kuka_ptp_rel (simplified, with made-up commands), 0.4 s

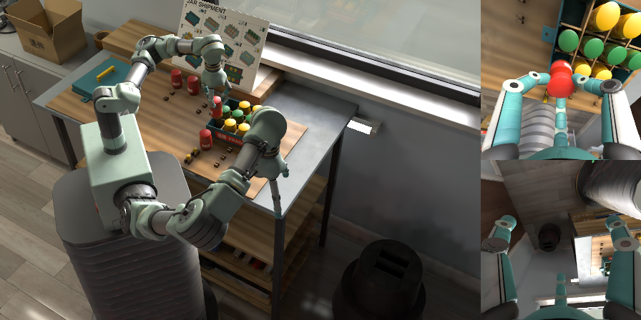R joints -24 131 57 96 -99 135 81, 376 -318 1275, 0 0 -100, 0 100 0, 142, tips 0 -82 147, 71 41 147, -71 41 147. L joints 97 63 -76 112 -131 137 -2, 422 343 1061, 0 0 -100, 100 -3 0, 38, tips 0 27 146, 24 -13 146, -23 -13 146. Torso joints 358. Base. Camera 37 -1173 2340, 21 66 -72, 95 -32 -2

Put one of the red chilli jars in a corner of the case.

L: PTP_REL {A1 -4.15, A2 0.61, A3 0.89, A4 1.34, A5 -0.11, A6 -3.59, A7 2.47}
L: GRIP(22.7)
